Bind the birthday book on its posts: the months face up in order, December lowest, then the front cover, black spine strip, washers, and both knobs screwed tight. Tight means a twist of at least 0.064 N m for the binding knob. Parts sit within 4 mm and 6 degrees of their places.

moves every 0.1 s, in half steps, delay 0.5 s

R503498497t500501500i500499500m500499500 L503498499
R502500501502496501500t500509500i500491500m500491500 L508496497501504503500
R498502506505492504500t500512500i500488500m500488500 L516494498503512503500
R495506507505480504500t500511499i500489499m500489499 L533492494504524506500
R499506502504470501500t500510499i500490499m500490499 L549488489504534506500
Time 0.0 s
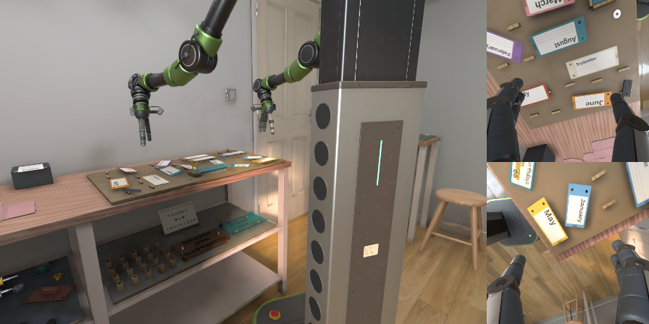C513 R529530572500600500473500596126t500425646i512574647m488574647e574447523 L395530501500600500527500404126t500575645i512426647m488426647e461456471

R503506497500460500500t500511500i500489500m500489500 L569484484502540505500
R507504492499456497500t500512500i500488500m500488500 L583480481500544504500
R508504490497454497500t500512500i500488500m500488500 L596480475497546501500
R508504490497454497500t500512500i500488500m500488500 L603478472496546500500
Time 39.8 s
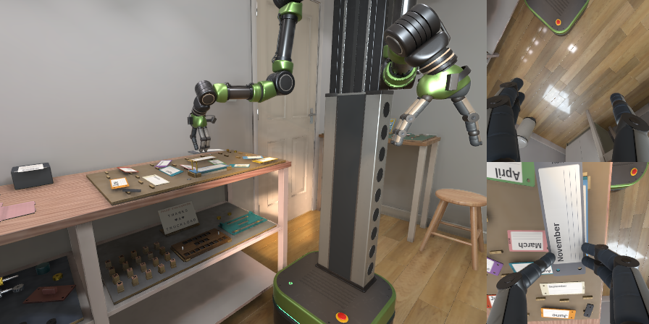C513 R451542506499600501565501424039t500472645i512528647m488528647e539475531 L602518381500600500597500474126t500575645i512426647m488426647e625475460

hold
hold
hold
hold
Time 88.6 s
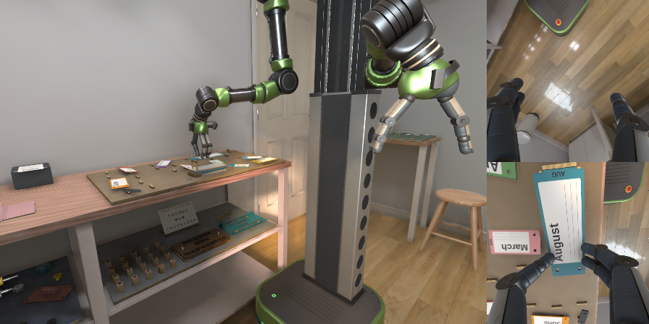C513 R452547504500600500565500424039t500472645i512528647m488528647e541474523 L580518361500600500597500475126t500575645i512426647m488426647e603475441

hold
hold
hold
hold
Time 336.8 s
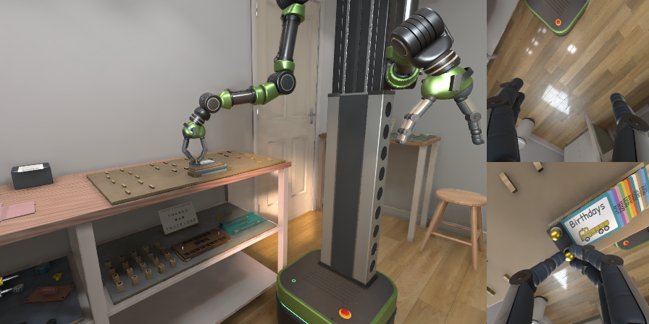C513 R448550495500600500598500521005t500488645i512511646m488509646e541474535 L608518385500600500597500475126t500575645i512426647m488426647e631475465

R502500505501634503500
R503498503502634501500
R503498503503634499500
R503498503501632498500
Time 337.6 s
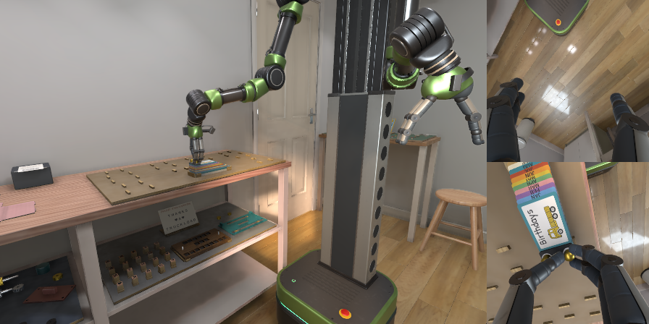C513 R448550495500600499529499404005t500487645i512510646m488509646e524468522 L608518385500600500597500475126t500575645i512426647m488426647e631475465

R504498501501634498500
R504498501500632500500
R504498501500632500500
R504498501498634499500
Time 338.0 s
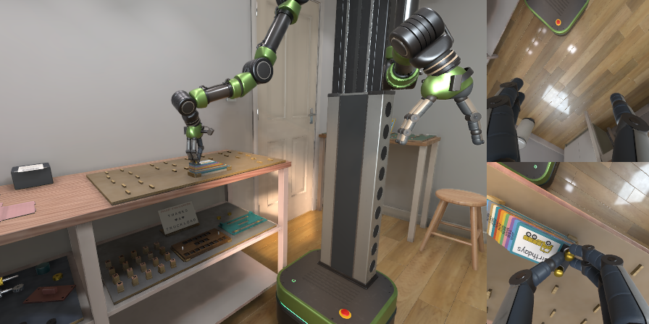C513 R448550495499600499452499412005t500487645i512510646m488509646e511462518 L608518385500600500597500475126t500575645i512426647m488426647e631475465

R504498500498634499500
R503498499498634499500
R503500499498634499500
R503500499498634499500
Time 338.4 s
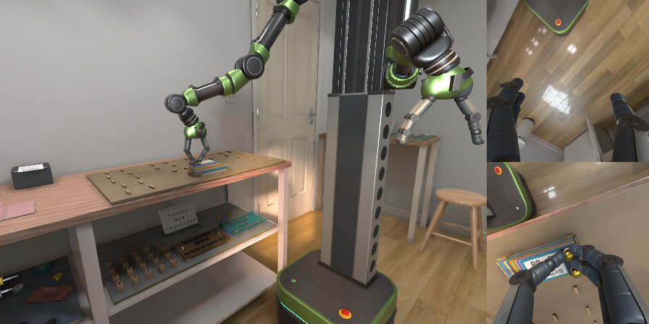C513 R449550495499600500404499473005t500488645i512510646m488509646e505459521 L607518385500600500597500475126t500575645i512426647m488426647e631475465

R502498501500634500500
R500498500499634502500
R500500500499634502500
R500500500499634502500
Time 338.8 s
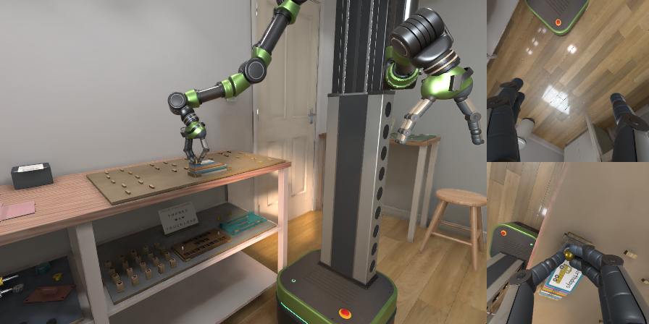C513 R449550495500600500414500550005t500488645i512511646m488509646e511464528 L608518385500600500597500475126t500575645i512426647m488426647e631475465

R500498500499634502500
R499498502499630504500
R499498502500626504500
R499498502500614504500
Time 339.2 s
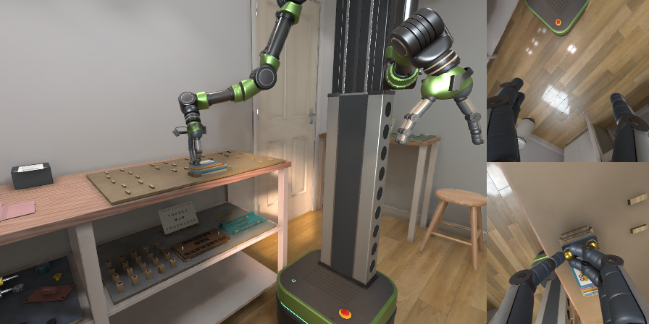C513 R448550494501600501476499597005t500488645i512511646m488509646e524470533 L608518385500600500597500475126t500575645i512426647m488426647e631475465

R499498502500594504500
R499498502500566504500
R502498501500536504500
hold
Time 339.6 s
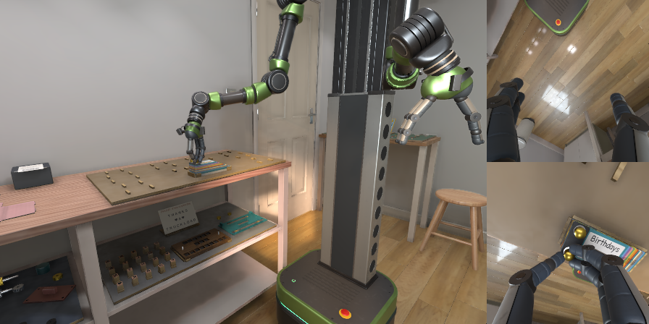C513 R448550494502600500543499590005t500487645i512511646m488508646e534473535 L608518385500600500597500475126t500575645i512426647m488426647e631475465

R502498501501504503500
hold
hold
hold
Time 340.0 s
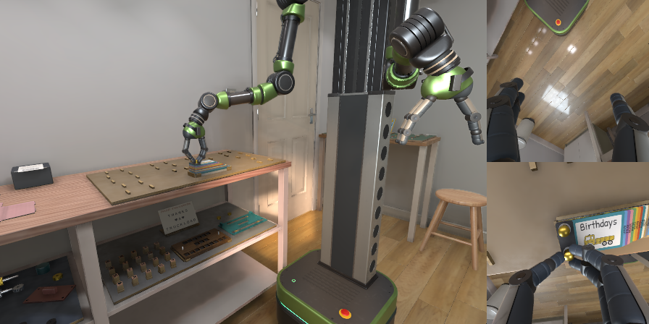C513 R448550494501600499584500554005t500487645i512511646m488508646e540474535 L608518385500600500597500475126t500575645i512426647m488426647e631475465

Rt500504499i500497499m500498499
Rt500499500i500499500m500499500
Rt500498500i500501500m500501500
Rt500497500i500503500m500503500
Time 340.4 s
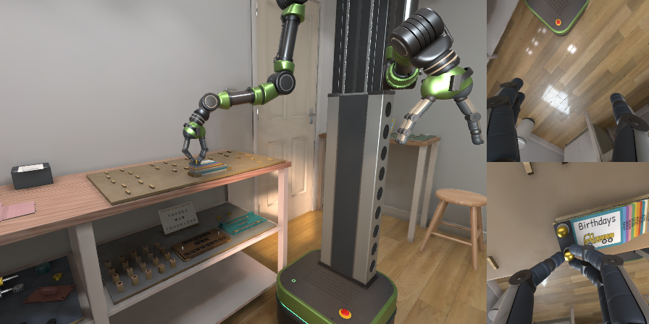C513 R448550494500600500585500553005t500487645i512511646m488508646e541474536 L608518385500600500597500475126t500575645i512426647m488426647e631475465

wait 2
Rt500501500i500501500
Rt500501500m500501500
R501496503500492500500
R501492503500476500500
R501490503500450500500t500499500m500503500
R501492503500420500500i500501500
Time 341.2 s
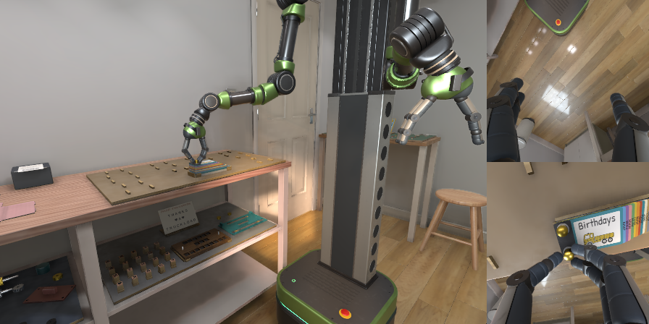C513 R448550494500600500585500553011t500484645i512514646m488511646e541474535 L608518385500600500597500475126t500575645i512426647m488426647e631475465

R502496501500396500500m500503500
R501498498498380499500i500501500
R501498498498370499500
R500498500497366501500
R502498501497364501500
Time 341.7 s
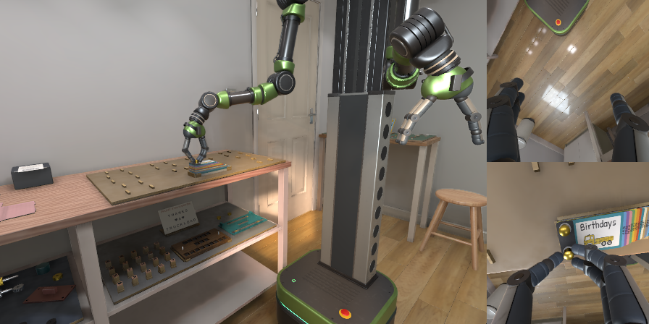C513 R448549495500600500574500568012t500484645i512514646m488513646e540474536 L608518385500600500597500475126t500575645i512426647m488426647e631475465

R502496501498364499500
R504496501500362500500
R504496501501362498500
R505498504501364498500
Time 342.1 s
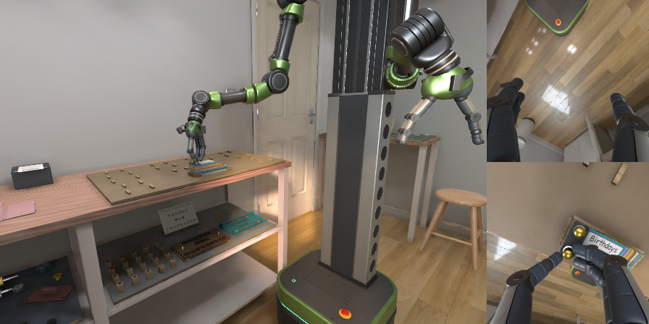C513 R448549494500600501511499599014t500484645i512515646m488515646e529472534 L608518385500600500597500475126t500575645i512426647m488426647e631475465

R503496503501364498500
R503498503501364498500
R503496503500364500500
R504498501500364500500
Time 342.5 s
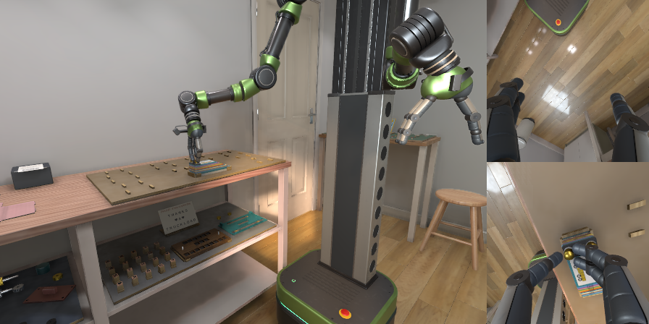C513 R448549495499600500435499576014t500484645i512515646m488515646e515466530 L607518385500600500597500475126t500575645i512426647m488426647e631475465

R504498501500364500500
R502496501503364499500
R501496503502364501500
R501498503502364501500
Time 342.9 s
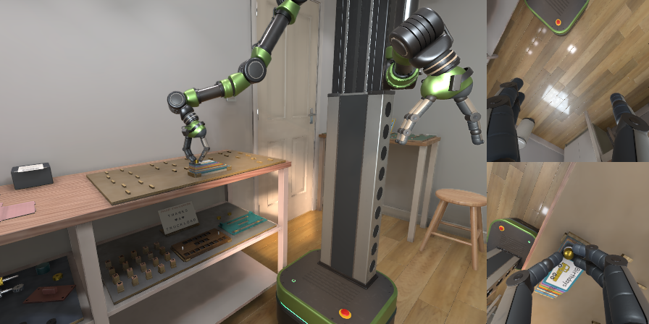C513 R448549495499600500401499515014t500484645i512515646m488515646e507461525 L607518385500600500597500475126t500575645i512426647m488426647e631475465

R501498503502364501500
R501498503502364501500
R499498502502364501500
R501498503502364501500
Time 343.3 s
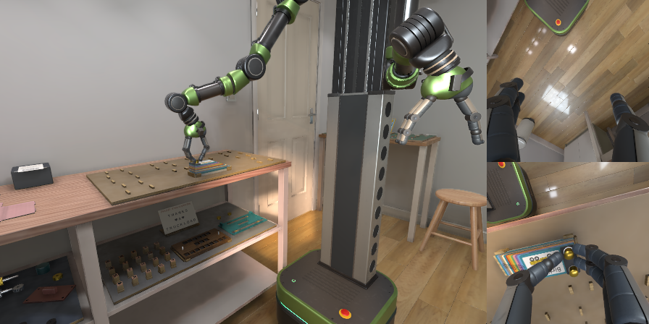C513 R448549495500600499428499430014t500484645i512515646m488515646e509461518 L608518385500600500597500475126t500575645i512426647m488426647e631475465

R499498502501364503500
R502498501499364502500
R500500500499364502500
R500500500499368502500
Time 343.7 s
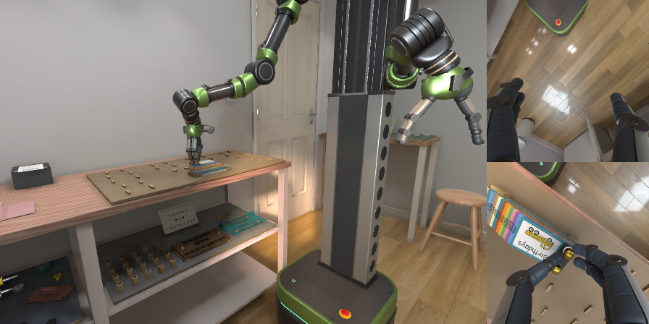C513 R448549495500600499502499400014t500484645i512515646m488515646e521467521 L608518385500600500597500475126t500575645i512426647m488426647e631475465

R500498500499374502500
R500498500499382502500
R500502500499402504500
R499506502499428504500
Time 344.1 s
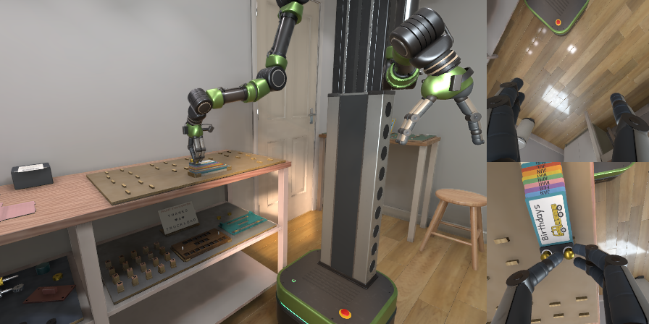C513 R448549495501600500575499433014t500484645i512515646m488515646e534472528 L608518385500600500597500475126t500575645i512426647m488426647e631475465

R499504502499458502500
R501502503500480500500
hold
Rt500502500i500498500m500498500
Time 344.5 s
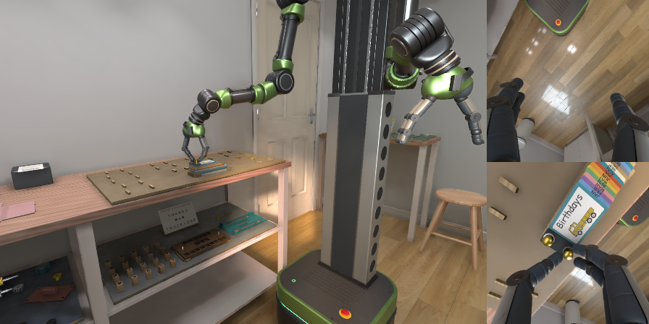C513 R448549495501600500600499502014t500484645i512515646m488515646e540474534 L608518385500600500597500475126t500575645i512426647m488426647e631475465

Rt500504500i500495500m500496500
Rt500504500m500496500
Rt500504500i500495500m500496500
Rt500499500i500499500m500495500
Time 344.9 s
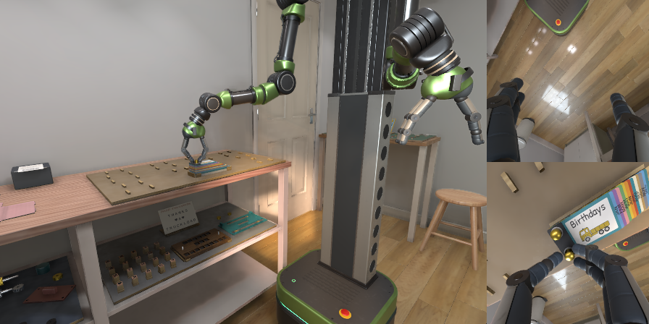C513 R447550495500600500596500527014t500484645i512515646m488515646e541474535 L608518385500600500597500475126t500575645i512426647m488426647e631475465

R502500501t500503499i500498499m500498499
Rt500506497i500496498m500497498
Rt500508497i500495498m500496498
hold
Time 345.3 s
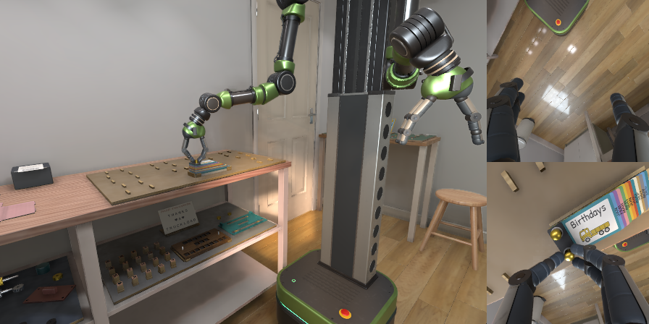C513 R448550495500600500596500527008t500487646i512511647m488512647e541474535 L608518385500600500597500475126t500575645i512426647m488426647e631475465

Ri500495498
Rm500495498
hold
Rt500507497
hold
Ri500494498
hold
R502498501500508500500
R504498501500528500500
R503498503500554500500
R503498503500582500500
R501498503500602500500
R501498503499618502500
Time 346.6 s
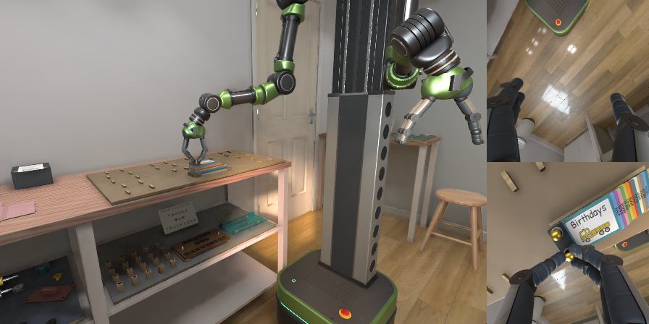C513 R447550495500600500596500527006t500488645i512510646m488511646e541474535 L608518385500600500597500475126t500575645i512426647m488426647e631475465

R503498503501628503500
R503498503502634501500
R503498503502634501500
R504498501502634501500
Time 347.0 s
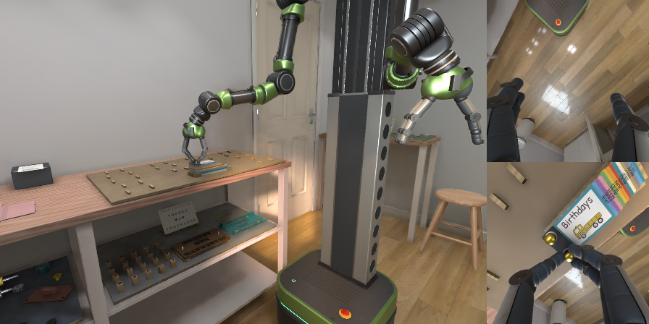C513 R448550495501600500600499493006t500487645i512509646m488511646e540474534 L607518385500600500597500475126t500575645i512426647m488426647e631475465

R504498501503634499500
R504498501501634498500
R504498501501632498500
R504498501501632498500
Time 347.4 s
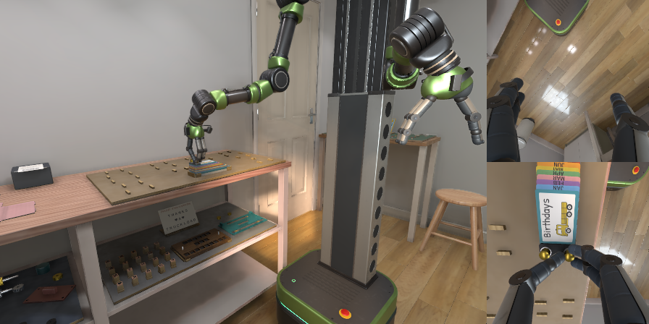C513 R448550495500600499560499420006t500487645i512509646m488511646e529471526 L608518385500600500597500475126t500575645i512426647m488426647e631475465

R504498501501632498500
R502498501501634498500
R502498501501634498500
R502498501500634500500
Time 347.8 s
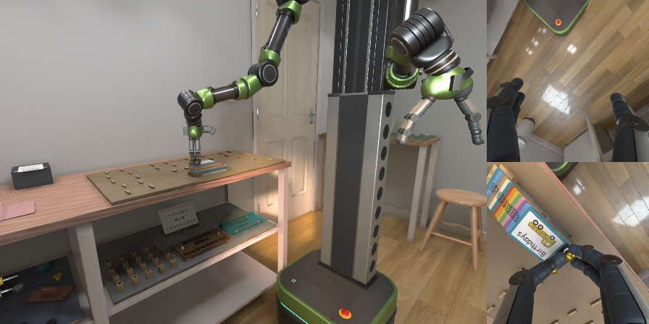C513 R448550495500600499484499401006t500487645i512509646m488511646e516465519 L608518385500600500597500475126t500575645i512426647m488426647e631475465

R503498499500632500500
R503498499500632500500i500497499
R502498501498632499500
R502498501498634499500
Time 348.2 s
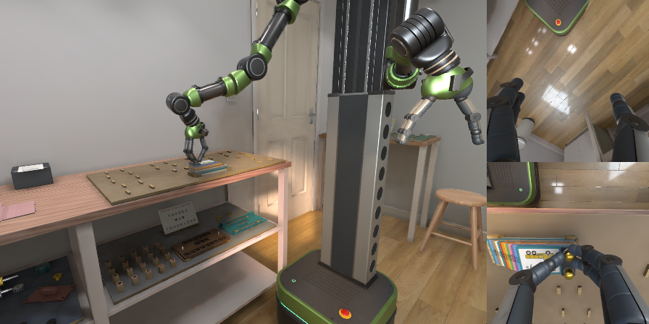C513 R449550495500600500418500443005t500488645i512509646m488511646e506459519 L608518385500600500597500475126t500575645i512426647m488426647e631475465

R502498501498634499500
R501498498498634499500i500495498m500494498
R500498500498634499500
R500498500499634502500
